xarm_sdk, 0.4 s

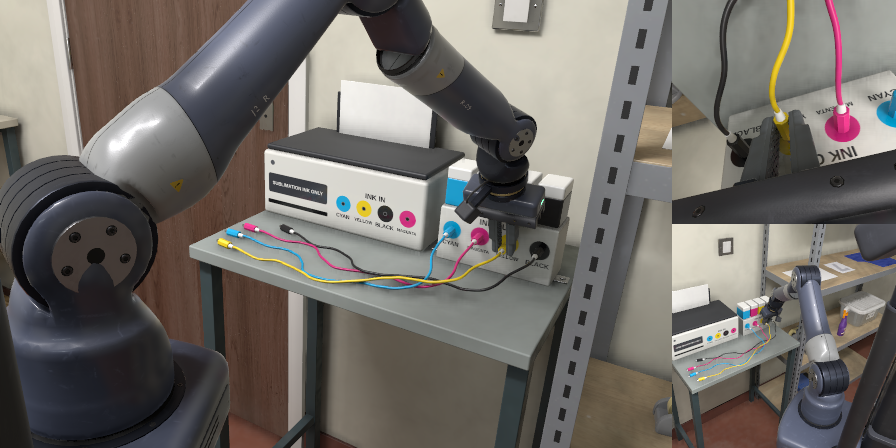R 518 -458 69, 37 -18 -91, 44 90 0, 12. Camera -397 -266 458, 92 8 -38, 10 -99 3
arm.set_servo_cartesian([517.9, -457.7, 68.9, -179.9, 24.4, 153.7])
arm.set_gripper_position(94)

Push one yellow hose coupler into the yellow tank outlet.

arm.set_servo_cartesian([531.2, -463.9, 68.7, -179.9, 24.8, 153.8])
arm.set_gripper_position(1)
